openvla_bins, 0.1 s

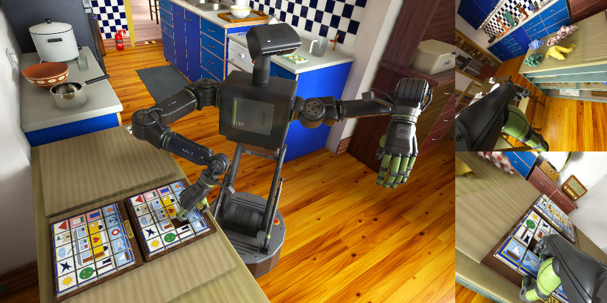R -120 231 971, -5 78 63, -85 29 -43, 33, tips 16 14 109, 16 80 110, 6 45 64, -10 42 57, -22 41 51. L 432 48 775, -4 78 62, 32 -58 75, 96, tips 15 12 123, 21 -106 124, 4 -106 125, -13 -107 122, -28 -104 102. Base. Camera 813, 4 -78 -62

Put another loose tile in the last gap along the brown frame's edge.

128 125 126 128 128 128 90 128 128 128 128 128 128 128 128 128 128 128 128 128 128 128 128 128 128 128 128 128 255 128 128 128 128 128 128 128 128 128 128 128 128 128 128 128 128 128 128
